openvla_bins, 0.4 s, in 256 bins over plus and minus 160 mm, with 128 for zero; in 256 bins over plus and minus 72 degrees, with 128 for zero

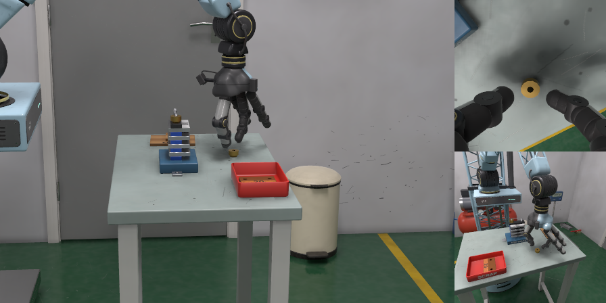R 14 -39 1907, -1 96 27, 52 -22 83, 36, tips 0 -31 176, 30 124 157, 0 29 178, -30 125 157. Camera 533, 1 -96 -27

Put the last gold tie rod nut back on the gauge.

128 145 133 128 128 128 64 128 128 128 128 128 128 128 128 128 128 128 128
